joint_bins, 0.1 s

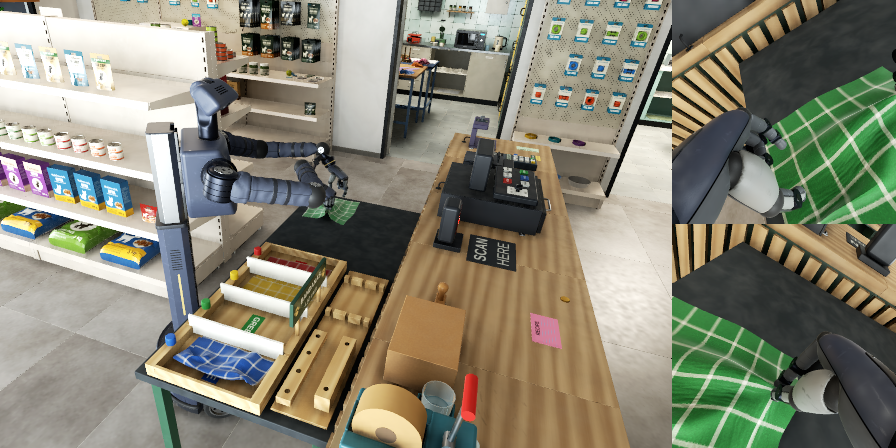R joints 77 0 -92 87 40 -102 126, 542 74 53, 13 13 -98, 78 -63 2, 0, tips 15 42 126, 17 55 127, 7 45 63, -10 43 56, -22 42 51. L joints 59 43 -55 78 82 -61 -10, 631 215 49, -10 -15 -98, -81 59 -1, 32, tips 15 -15 124, 15 -79 125, 7 -43 74, -10 -40 66, -21 -39 59. Torso joints 632. Base. Camera 16 -1577 929, 28 83 -49, 95 -30 5

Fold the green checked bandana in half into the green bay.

128 128 128 128 128 128 128 0 128 128 128 128 128 128 128 128 128 128 128 128 128 128 128 128 128 128 128 128 128 128 84 128 128 128 128 128 128 128 128 128 128 128 128 128 128 128 128 128 128 128
